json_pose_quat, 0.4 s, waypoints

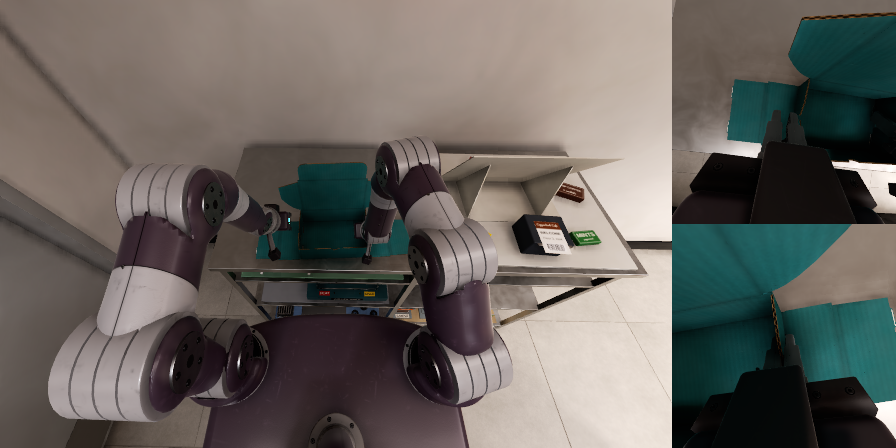R 489 -101 21, 54 2 -84, 4 -100 0, 7. L 447 164 123, 51 -7 -86, -1 -100 7, 10. Base. Head 0 57. Camera 9 0 791, 55 0 -84, 0 -100 0
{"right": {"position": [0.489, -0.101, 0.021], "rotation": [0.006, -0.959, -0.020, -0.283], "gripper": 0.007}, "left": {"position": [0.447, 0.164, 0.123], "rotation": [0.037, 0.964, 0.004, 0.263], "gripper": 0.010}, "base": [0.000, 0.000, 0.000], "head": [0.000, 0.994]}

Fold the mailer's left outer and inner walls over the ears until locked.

{"right": {"position": [0.488, -0.101, 0.018], "rotation": [0.036, -0.958, -0.011, -0.284], "gripper": 0.000}, "left": {"position": [0.447, 0.225, 0.122], "rotation": [0.054, 0.968, -0.008, 0.246], "gripper": 0.000}}
